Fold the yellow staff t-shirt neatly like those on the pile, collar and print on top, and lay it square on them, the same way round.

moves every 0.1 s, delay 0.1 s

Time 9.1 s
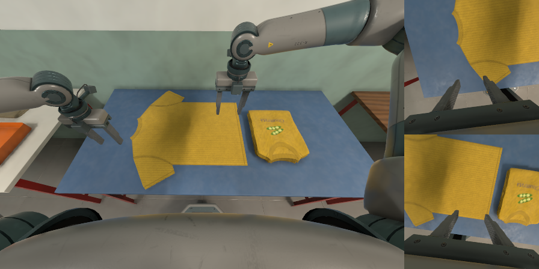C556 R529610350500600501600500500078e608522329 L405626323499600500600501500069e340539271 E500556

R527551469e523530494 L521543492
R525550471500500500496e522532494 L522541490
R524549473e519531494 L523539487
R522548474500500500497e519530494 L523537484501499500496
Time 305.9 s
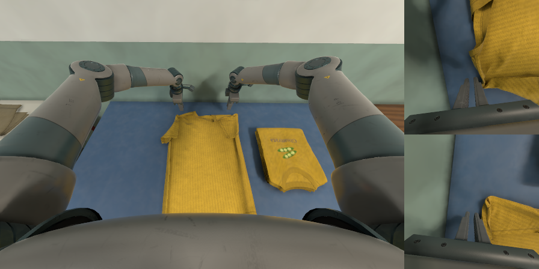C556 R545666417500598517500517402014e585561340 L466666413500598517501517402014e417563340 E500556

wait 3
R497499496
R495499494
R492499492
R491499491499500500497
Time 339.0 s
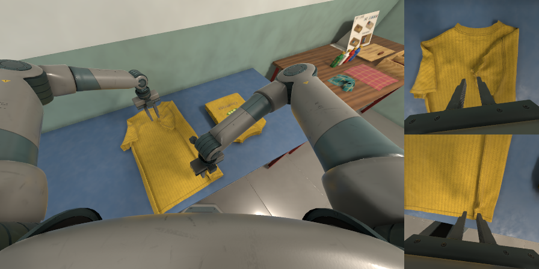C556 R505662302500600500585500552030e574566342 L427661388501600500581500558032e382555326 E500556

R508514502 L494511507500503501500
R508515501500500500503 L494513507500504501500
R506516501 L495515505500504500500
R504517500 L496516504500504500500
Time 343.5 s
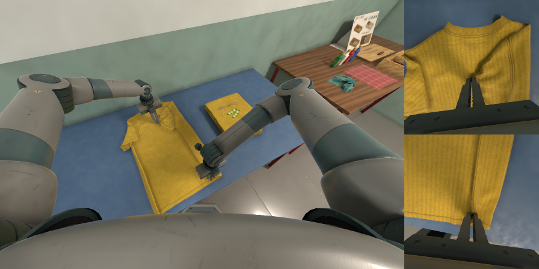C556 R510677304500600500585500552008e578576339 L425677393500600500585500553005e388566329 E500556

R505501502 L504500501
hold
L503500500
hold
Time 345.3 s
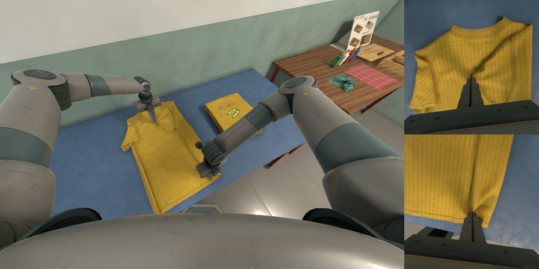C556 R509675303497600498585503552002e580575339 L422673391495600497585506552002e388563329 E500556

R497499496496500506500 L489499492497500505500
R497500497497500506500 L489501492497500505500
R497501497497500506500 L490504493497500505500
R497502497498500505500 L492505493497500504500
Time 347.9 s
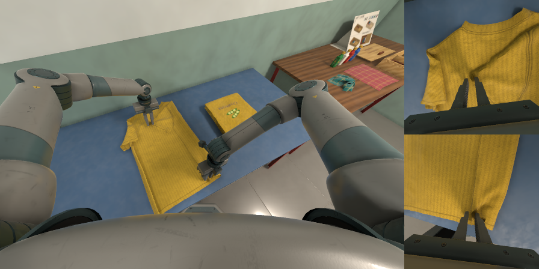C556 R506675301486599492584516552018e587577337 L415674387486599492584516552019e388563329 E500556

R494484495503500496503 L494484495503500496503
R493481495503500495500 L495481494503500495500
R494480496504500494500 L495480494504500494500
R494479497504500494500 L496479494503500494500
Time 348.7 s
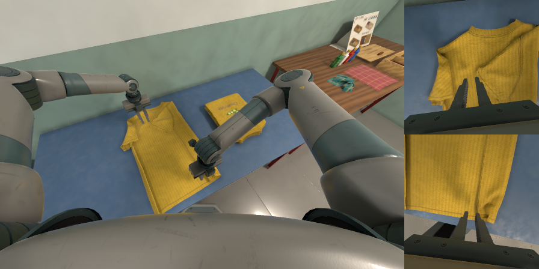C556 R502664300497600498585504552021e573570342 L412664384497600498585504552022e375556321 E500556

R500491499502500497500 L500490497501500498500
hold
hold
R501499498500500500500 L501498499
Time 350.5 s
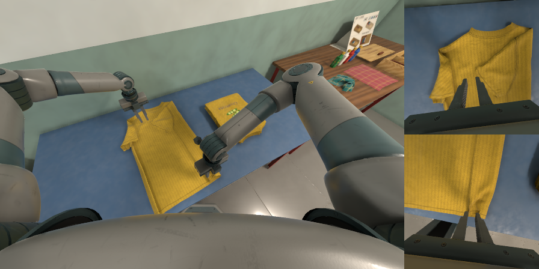C556 R510662302500600500585500552021e579566341 L412661384500600500585500552025e372555318 E500556

R515517502
R511521501
R507523500
R504522499
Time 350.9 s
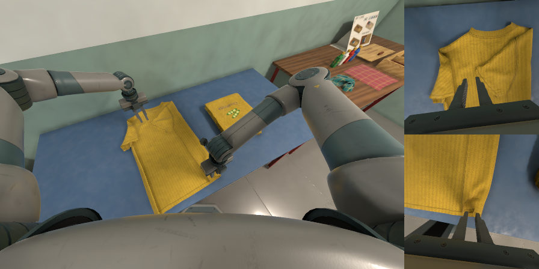C556 R515668303500600500585500552021e585569340 L412661384500600500585500552025e371555318 E500556

R502519499
R501514499
R501511499
hold
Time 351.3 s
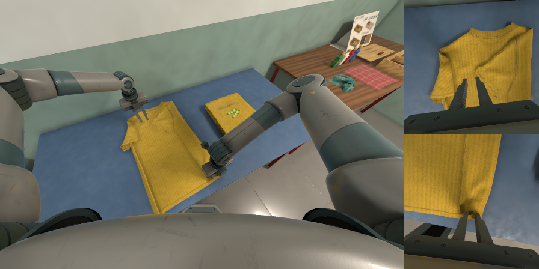C556 R516675304500600500585500552021e585574338 L412661384500600500585500552025e372555318 E500556

R501503499500500500497
hold
R501500499
hold
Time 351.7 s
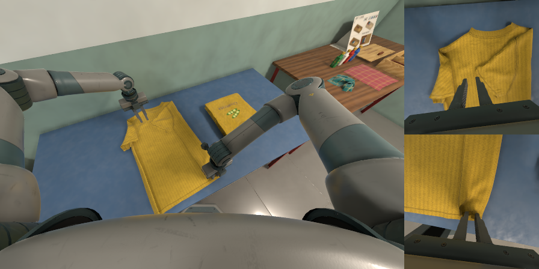C556 R516676304500600500585500552018e585575338 L412661384500600500585500552025e372555318 E500556

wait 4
R501500499
R501501499
R501502499
hold
R501502499
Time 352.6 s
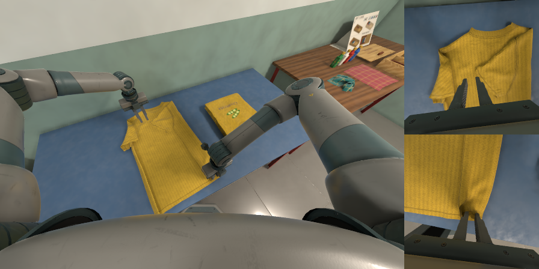C556 R516677303500600500585500552018e585575338 L412661384500600500585500552025e372555318 E500556

hold
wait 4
R501501499
R500501499500500500506
hold
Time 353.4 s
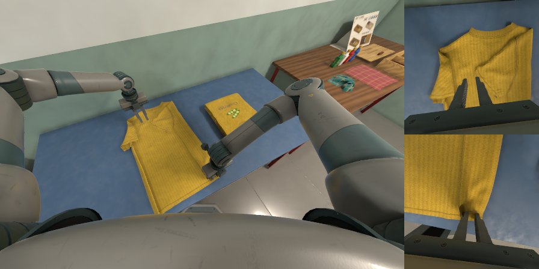C556 R516677304500600500585500552018e585576338 L412661384500600500585500552025e372555318 E500556

R499501498500500500506
R499501498
R499501498500500500504
R498501498
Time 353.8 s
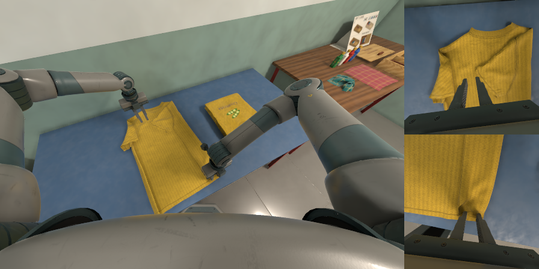C556 R516677303500600500585500552028e585576338 L412661384500600500585500552025e372555318 E500556

R498501498500500500504
R498501497
R498501497500500501505
hold
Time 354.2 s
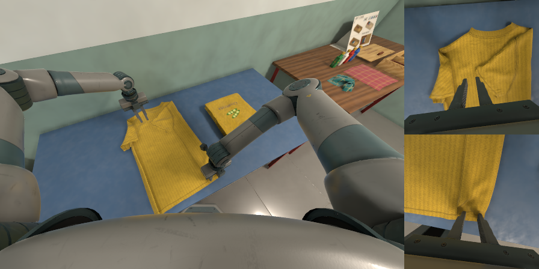C556 R515677303501600500585499552035e584576338 L412661384500600500585500552025e372555318 E500556

R499502498
R499502498
R499501498500500500500
hold
hold
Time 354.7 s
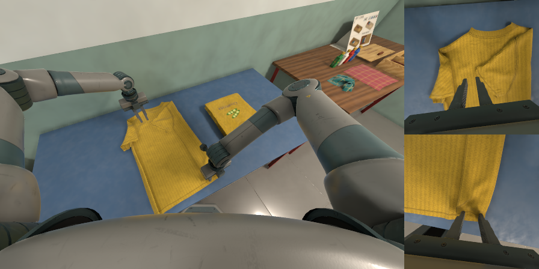C556 R515677303500600500585500552040e584577338 L412661384500600500585500552025e371555318 E500556

hold
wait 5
R500501498500500500504
hold
R499501498500500500504
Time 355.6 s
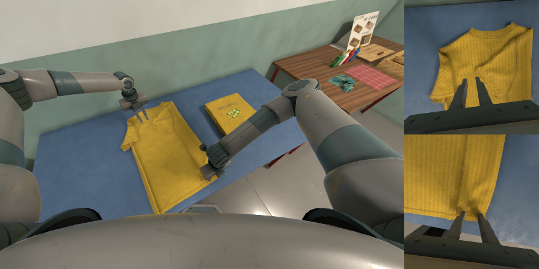C556 R515677303500600500585500552042e583577338 L412661384500600500585500552025e372555318 E500556

R498501497
hold
hold
hold
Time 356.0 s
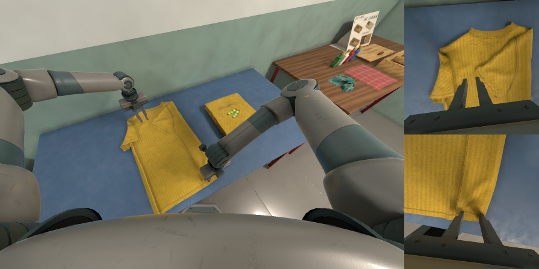C556 R514677302501600500585499552046e583577338 L412661384500600500585500552025e372555318 E500556

hold
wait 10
R500494499 L503499496500501500500
R500487499499500501497 L506499493500502500500
R500477500 L509499489501504500500
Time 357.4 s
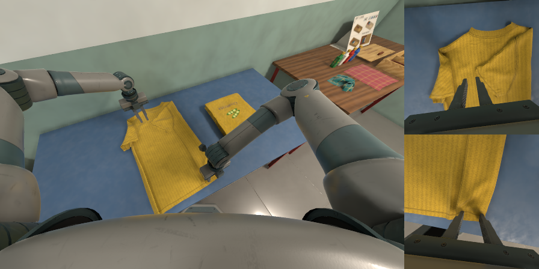C556 R514677302501600500585499552046e583577338 L412661384500600500586500552025e371555318 E500556

R500469501 L512498486501506500500e499497499
R499467506500504501500 L516499482500507500500e500496500
R498469511500509500500 L519499478500509500503e499496499
R497472522500514500500 L522500474500510500500e499498499
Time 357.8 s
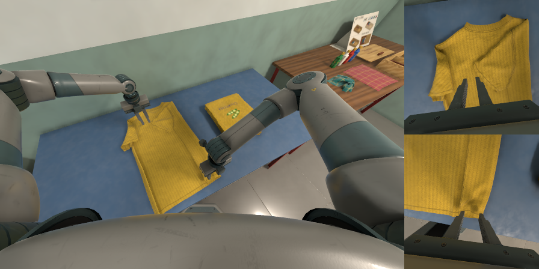C556 R514668304499600500586501550043e584571340 L416661379500600501589500546025e371554318 E500556

R496474532500518500497 L523499472500511500500e498498499
R496477541500520500500 L524500471500511500500e501500501
R496481546500520500500 L525501470499512500500e501500501
R496484549500520500500 L525499471499512500500e501499501
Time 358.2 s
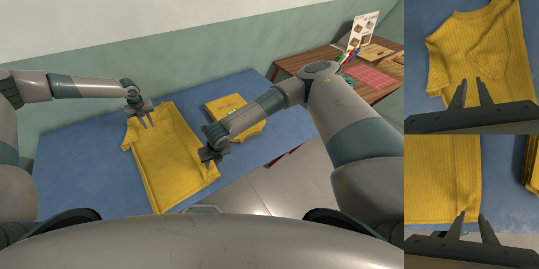C556 R512659314500600499595500532040e587563340 L423661371500600501594500535028e370552317 E500556

R497489549500521500500 L525500471500512500503e502499502
R498494547500522500500 L525500471500512500500e505501504
R499497545501522500500 L525500471500512500500e506500505
R500499543501522500500 L525500470499512500500
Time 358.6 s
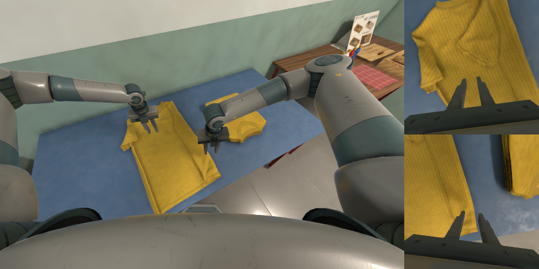C556 R511656330500600499600500509040e590559340 L431661362500600501598500522031e370552317 E500556

R501500541501523500497 L525500470500511500500
R502499542501523501500 L525500470500511500500
R504499542500524501500 L525500470500511500500
R504499542500523500500 L525500470499512500500
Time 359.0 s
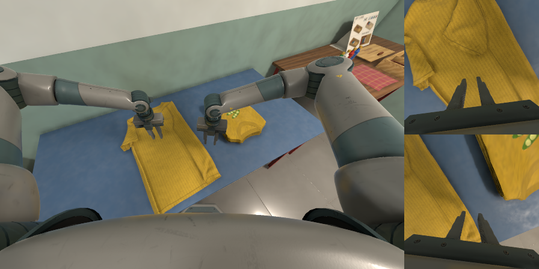C556 R511657344500600499599500484037e590560339 L438662352500600501600500509031e371553318 E500556

R505500542500523500500 L525500470499512500503
R506500542501523500500 L524500470500512500500e511502509
R507499543501523500500e496502501 L524500470500512500500e513501511
R508499542501523500500e494501502 L524500471500512499500
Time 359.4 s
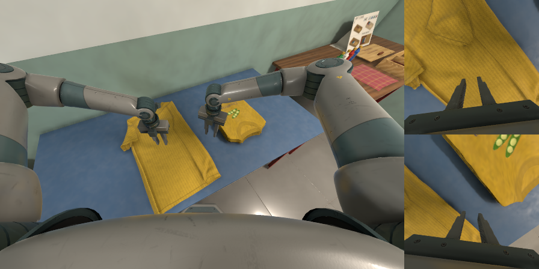C556 R512657358499600499591500458037e591560339 L446662343500600501600500496034e374553321 E500556

R508499543501524500500 L525500471500511500500
R509500542501524500500 L524501471500511500500
R510500542501523500500 L525500470500512500503
R511500543501523500500 L525500470499512500500
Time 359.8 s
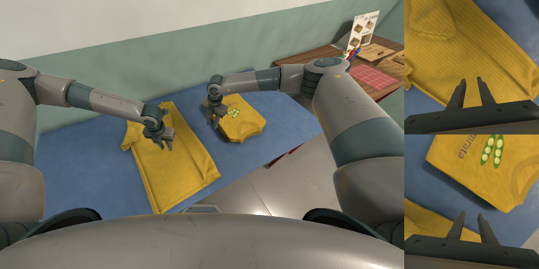C556 R515656372500600499577500436037e589560340 L454662334500600501599500483035e379554324 E500556

R512500543500523500497 L525500470499512500500
R513501542500523500500 L524500471500512500500
R514501542500523500500 L524500471500512500500e523507513
R513501540501522500500 L523500472500511500500e524506513
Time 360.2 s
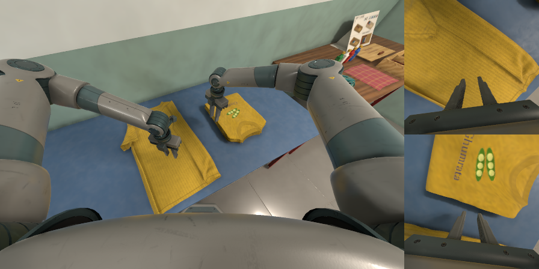C556 R518657386499600499558499418034e586562340 L462662325500600501595500470037e385556328 E500556

R513500538501521500500 L522500473500510500500e524505513
R512500533501518500500 L519500476500509500500
R511500528501516500500 L516500480500508500500
R509500522501512500500 L513500484500506500500
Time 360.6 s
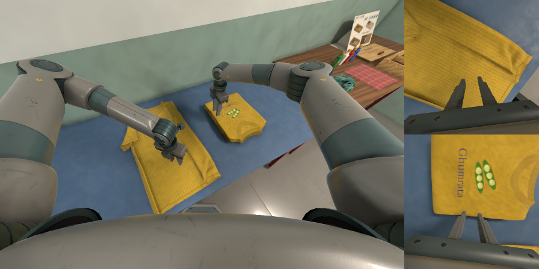C556 R522657398499600499538499407034e581564341 L468663317500600501591500459037e393558332 E500556

R507500515501509500500 L510500488500504500500
R504500509 L506500492
hold
L501499497500501500500
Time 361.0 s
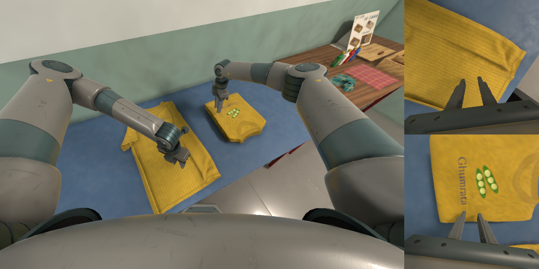C556 R524658404499600499528500404034e578565341 L471663313500600501589500455037e397560334 E500556

hold
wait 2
R500498498500501500500
hold
L500500499
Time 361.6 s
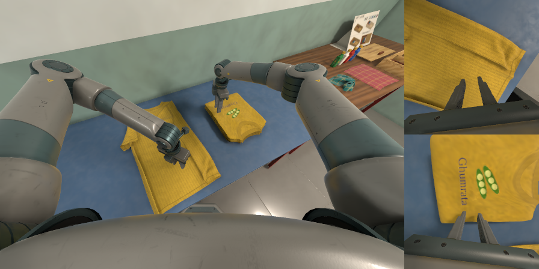C556 R524658404499600500528500404034e578565341 L471663313500600501589500454037e397560334 E500556

hold
R501499499
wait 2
B500499502
B500497509
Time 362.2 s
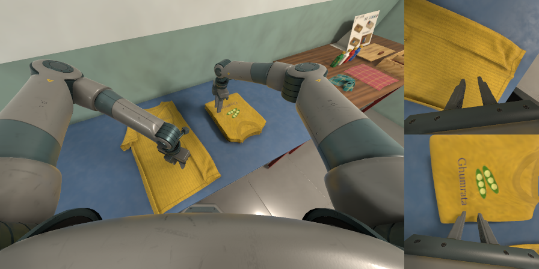C556 R524657404499600499527500404034e578565341 L471663313500600501589500454037e397560334 E500556

B500494518
B500491528
B500487537
B500484546
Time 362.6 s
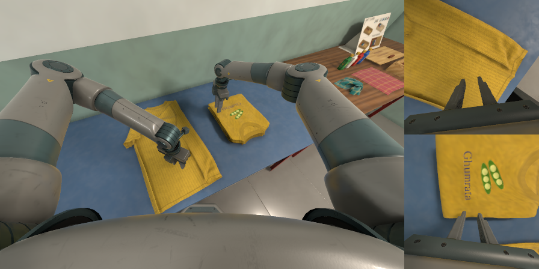C556 R525658404499600499527500404034e578565341 L471663313500600501589500454037e398560334 E500556

B501482554
B501480561
B501478567
B501476572
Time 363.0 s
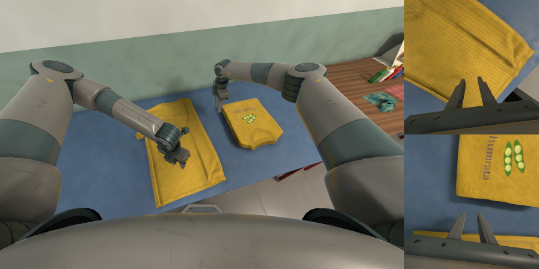C556 R524657404499600499527500404034e578565342 L471663313500600501589500454037e397560334 E500556

B501474576
B501473579
B502473581
B502473582
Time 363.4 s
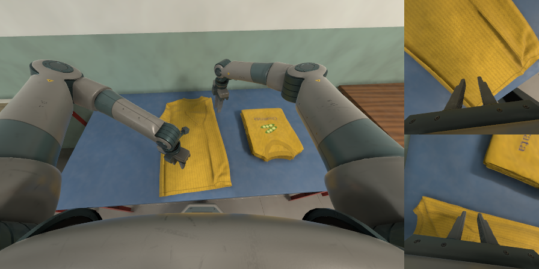C556 R524658404499600499527500404034e578565341 L471663313500600501589500454037e397560334 E500556

L500500500 B502473581
B502473579
B501474576
B501476572
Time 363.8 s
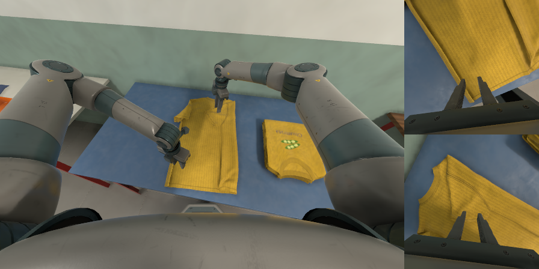C556 R525658404499600499527500404034e578565341 L471663313500600501589500454037e398560334 E500556

B501478567
B501480561
B501482554
B501485546
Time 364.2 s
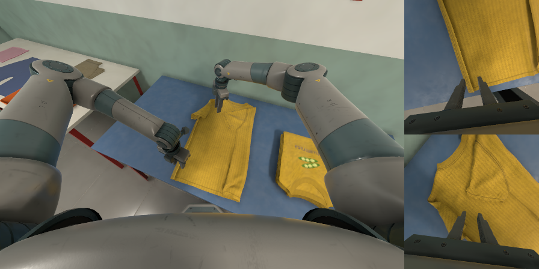C556 R524657404499600499527500404034e578565342 L471663313500600501589500454037e397560334 E500556

B500487538
B500490529
B500494519
B500497509
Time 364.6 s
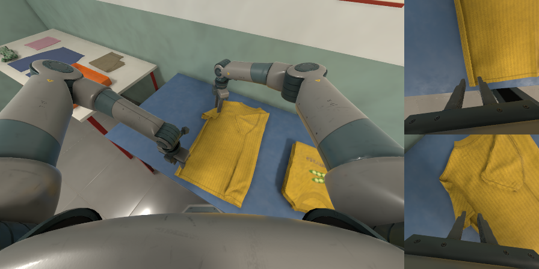C556 R524658404499600499527500404034e578565341 L471663313500600501589500454037e397560334 E500556

hold
hold
R500501498 L500500498
R500503497 L500502497
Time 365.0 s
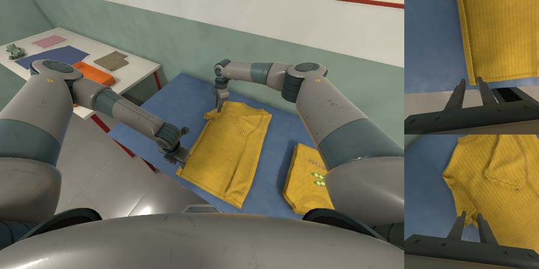C556 R525658404499600499527500404034e578565341 L471663313500600501589500454037e397560334 E500556

R500506496 L499504496
R500508496 L499506495
R500511496 L499508494
R500514495 L499511493500499500500
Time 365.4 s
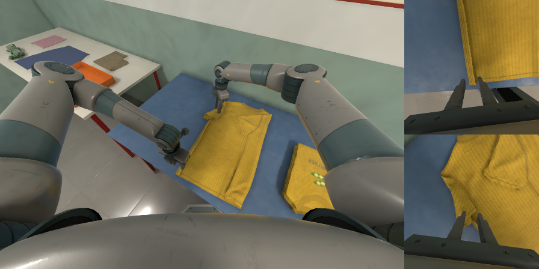C556 R524659403499600499527500404034e578566341 L471664312500600501589500454037e397561334 E500556

R500516495501499499500 L499513493
R501518495 L499514493
R501519495 L499515494
R501520496 L499515495
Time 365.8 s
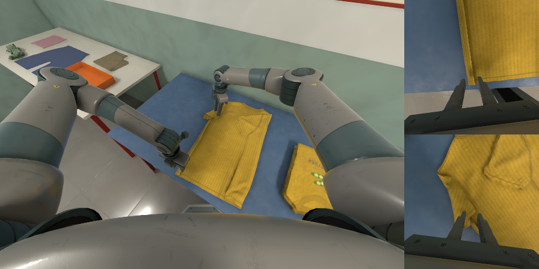C556 R524665402500600500528500404034e577569341 L471668311500600501589500455037e397565333 E500556

R501519497 L499515496
R501518497 L499514497
R501516498 L499513497499500500500
R500513498 L500511498
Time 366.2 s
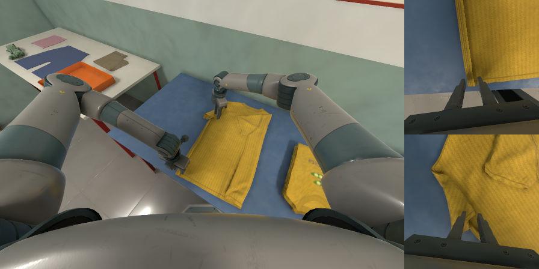C556 R525671402500600500528500404034e576573340 L470673310500600501589500455037e397570333 E500556

R500510498 L500508499
R500508498 L500506499
hold
hold
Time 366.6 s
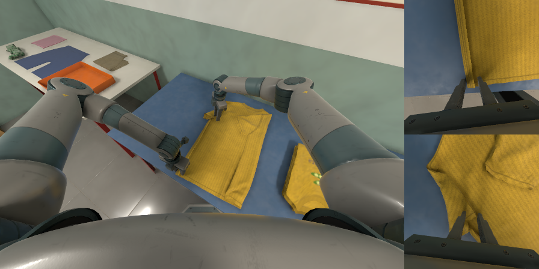C556 R525675401500600500528500404034e575576340 L470677309500600500589500455037e397572332 E500556

hold
hold
hold
hold
R500499499
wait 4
R500500499
R500501499
R500502499
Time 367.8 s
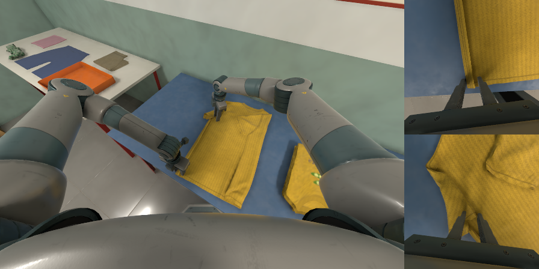C556 R524676401500600500528500404034e575576340 L470677309500600500589500455037e397573332 E500556

R500502499
hold
hold
R501501498
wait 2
R500501499
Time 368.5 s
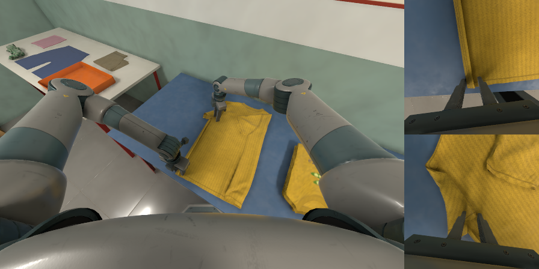C556 R524677402500600501528501404034e575576340 L470677309500600500589500455037e397573332 E500556

hold
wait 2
R500501499500500500493 L499500500500500500495
R500501501500500500490 L498500501500500500489
R500501501 L497500501e499496500
